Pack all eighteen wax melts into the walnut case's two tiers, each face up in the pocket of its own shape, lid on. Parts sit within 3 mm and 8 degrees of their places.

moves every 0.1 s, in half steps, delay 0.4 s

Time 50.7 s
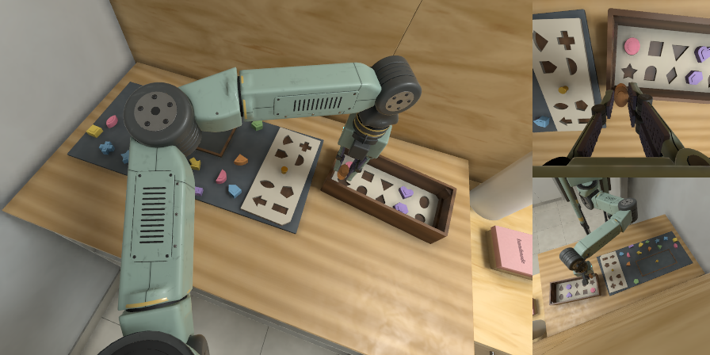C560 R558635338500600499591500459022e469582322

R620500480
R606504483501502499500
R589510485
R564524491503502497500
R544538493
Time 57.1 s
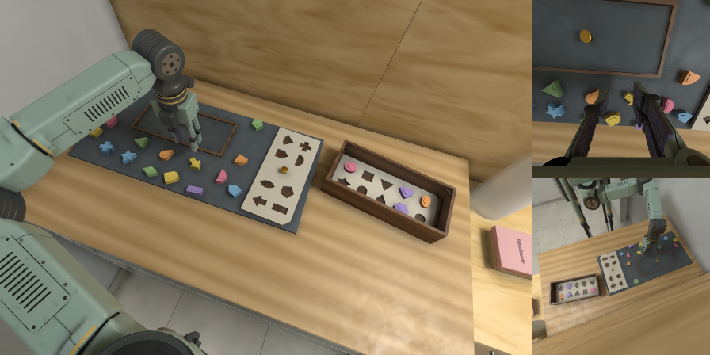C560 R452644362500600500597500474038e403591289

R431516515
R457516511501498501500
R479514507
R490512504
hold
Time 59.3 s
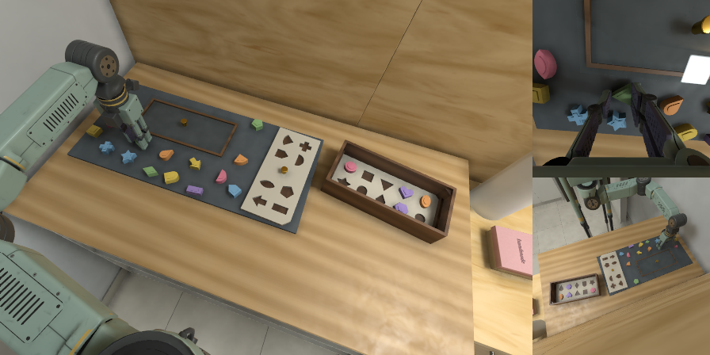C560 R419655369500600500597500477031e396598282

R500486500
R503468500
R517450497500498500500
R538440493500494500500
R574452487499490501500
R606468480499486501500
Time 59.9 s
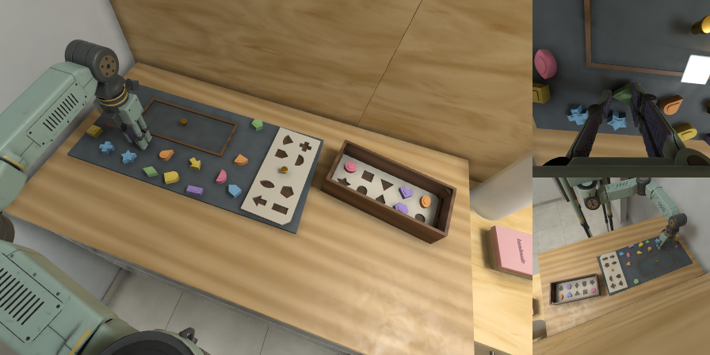C560 R419654369500600500597500477030e396598282

R619484476500482500500
R626488475500478497500e524490530
R623492475499474499500
R628494476499472499500
R626494477499470499500
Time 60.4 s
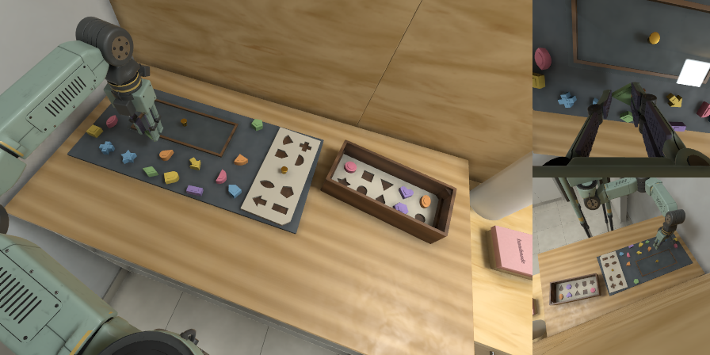C560 R434642367499600500599501484030e399591284

R622494476499470499500
R625494476500468500500
R623492477501466499500
R626492475500466497500
R626492475500466497500
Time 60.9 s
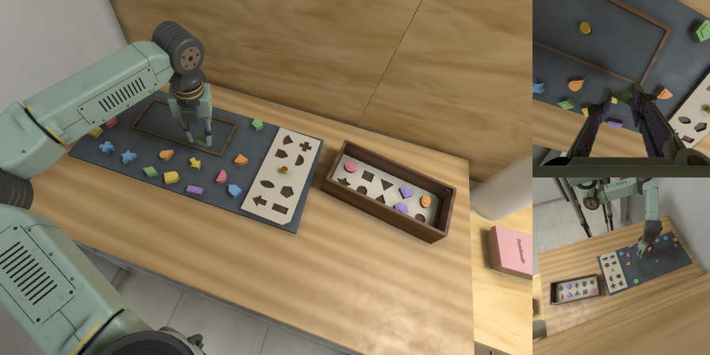C560 R468639361499600500600501508030e408586294

R623494477500466500500
R626494477500464500500e589492545
R626494475501464499500e589516548
R626494475501466499500e594516542
R626494475501466499500
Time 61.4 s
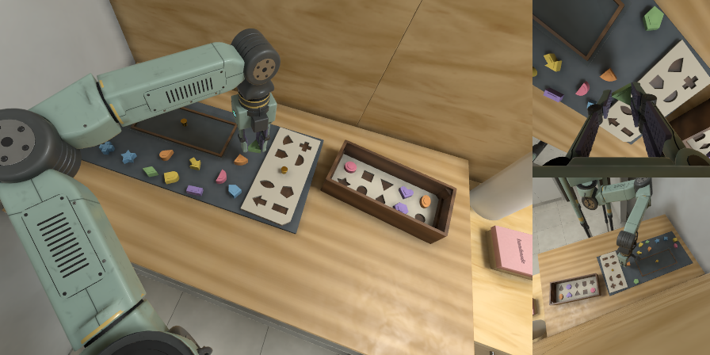C560 R502637355500600500592500538030e426579307

R626492475500468500500
R625492476500470497500
R623494477500472497500
R623494477501474499500
R622494476501478499500
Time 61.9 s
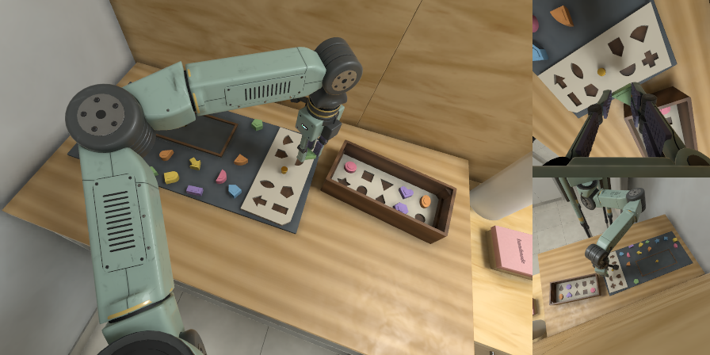C560 R536636349499600500575501566030e452579318

R618500477501482499500
R605508481501484499500
R582520487501488499500
R554534492501494499500
R527554496
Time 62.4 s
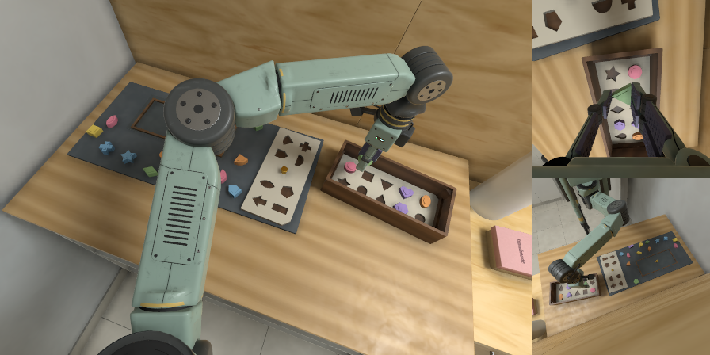C560 R571634343500600499556501583030e484578320

R507568499
R499560501
R499542501
R499524501
R499514501
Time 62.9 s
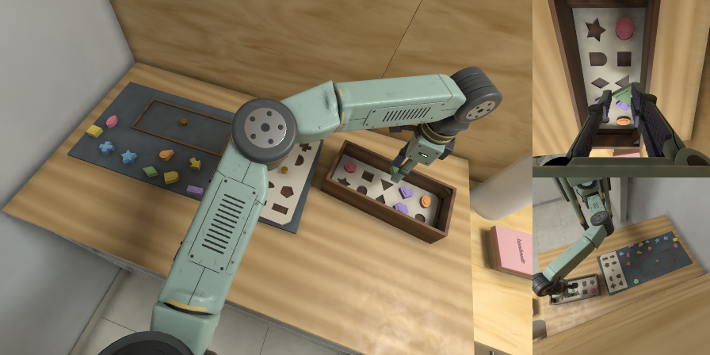C560 R590641339499600500548501588030e503583317

R499506501
R500502500
hold
hold
hold
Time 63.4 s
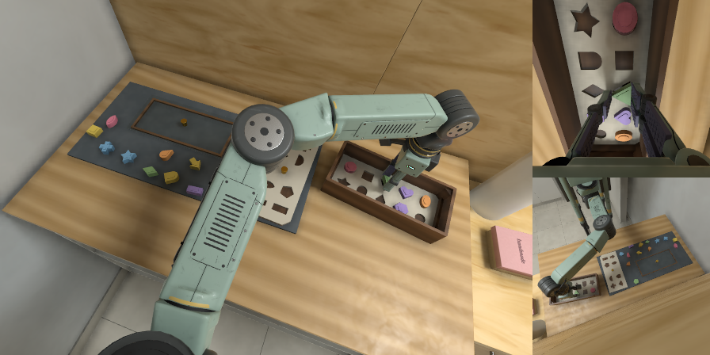C560 R590652340500600500548500588030e502588319

R500502500
R501504499
R501508499
R500510500
R500512500
R500510500
R500506500
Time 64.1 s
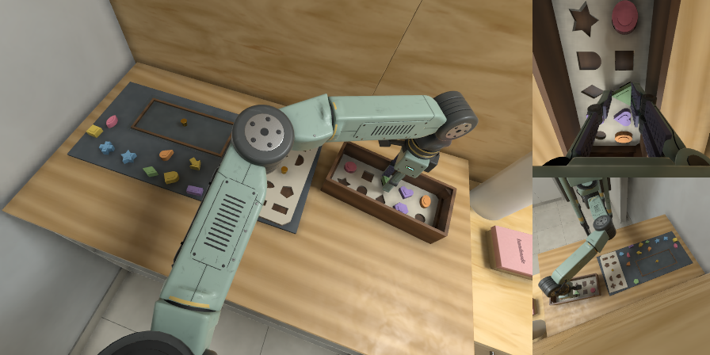C560 R590653340500600500548500588030e502588319

hold
hold
hold
R500500500500498500510
R500500500500498500506
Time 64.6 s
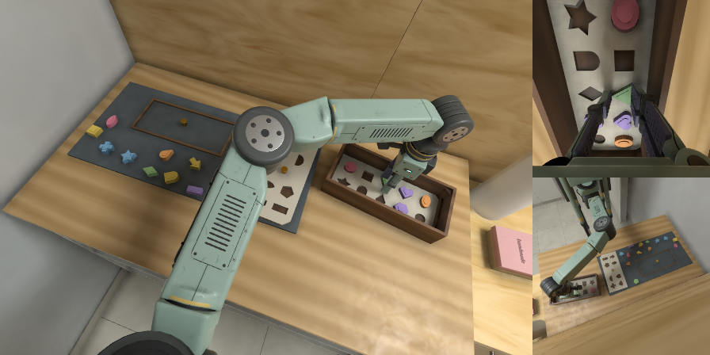C560 R590655340500600500548500588030e502589319

hold
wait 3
R500486500
R500466500
R500438500
R496422501
